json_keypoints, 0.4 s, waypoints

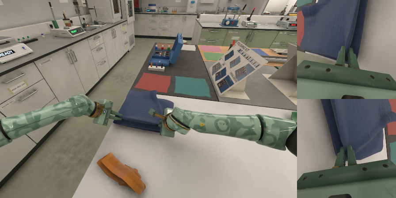R 539 17 875, 52 30 -80, 84 -3 54, 8. L 547 234 874, 45 -52 -73, -84 3 -54, 9. Base. Head 10 40. Camera 165 15 1344, 75 13 -64, 17 -99 0
{"right": {"points": [477.2, -18.9, 971.4, 527.5, 17.4, 867.7, 551.0, 16.6, 882.6]}, "left": {"points": [493.5, 296.3, 961.9, 534.6, 234.9, 866.3, 559.3, 233.9, 882.0]}, "base": [0.0, 0.0, 0.000], "head": [0.173, 0.699]}

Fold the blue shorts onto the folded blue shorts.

{"right": {"points": [467.5, -18.0, 973.9, 518.8, 17.5, 870.7, 539.3, 17.0, 883.6]}, "left": {"points": [486.0, 296.4, 964.8, 527.9, 235.5, 869.4, 549.5, 234.4, 883.0]}, "base": [0.0, 0.7, 0.001]}
